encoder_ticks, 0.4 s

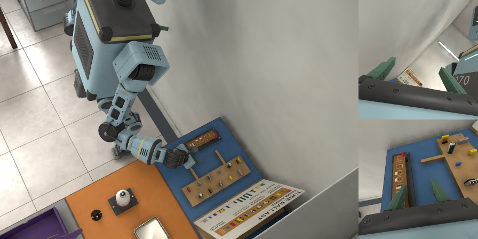R joints -20 12 59 110 -104 71 -59, 219 -558 852, 75 12 -65, 16 -99 1, 58. L joints -23 9 -6 127 -50 54 -73, 253 93 1030, 45 -75 49, -83 -14 54, 110. Torso joints 496. Base. Camera -294 -1039 2464, 28 38 -88, 92 -38 13
1822,2189,2720,3299,861,2859,1374,58,1790,2150,1981,3497,1476,2666,1212,110,496,0,0,2048

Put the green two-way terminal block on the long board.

1840,2314,2800,3064,976,2910,1236,30,1791,2150,1981,3499,1476,2665,1212,110,495,0,0,2048
